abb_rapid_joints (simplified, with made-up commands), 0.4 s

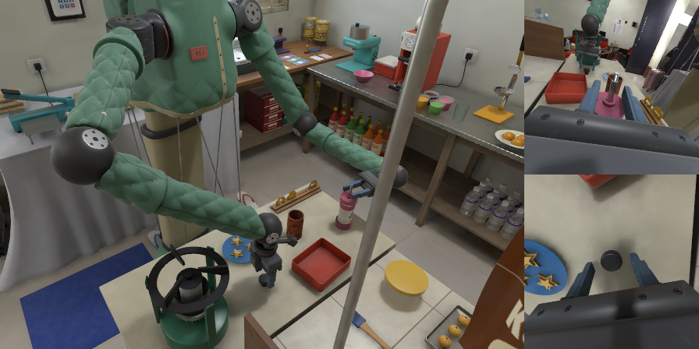R joints 83 45 -123 102 -106 53 -9, 687 -260 40, 0 0 -100, 96 -28 0, 62. L joints 23 21 -18 78 -66 101 -87, 725 150 161, -38 -92 -3, -92 38 0, 38. Torso joints 861. Camera 1150 -812 956, -53 61 -59, 74 67 2
T_ROB_R: MoveAbsJ [82.6,45.3,-123.4,102.3,-106.5,53.3,-9.5], v10, fine, tool0;
T_ROB_R: g_MoveTo 62.1;
T_ROB_L: MoveAbsJ [22.8,21.1,-18.1,77.8,-65.7,100.7,-86.7], v10, fine, tool0;
T_ROB_L: g_MoveTo 38.2;
Set_torso [860.9];

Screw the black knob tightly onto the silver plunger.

T_ROB_R: MoveAbsJ [81.5,44.8,-123.4,101.3,-107.1,52.6,-9.4], v40, fine, tool0;
T_ROB_L: MoveAbsJ [22.7,21.1,-18.1,77.9,-65.7,100.6,-86.7], v10, fine, tool0;
T_ROB_L: g_MoveTo 30.1;
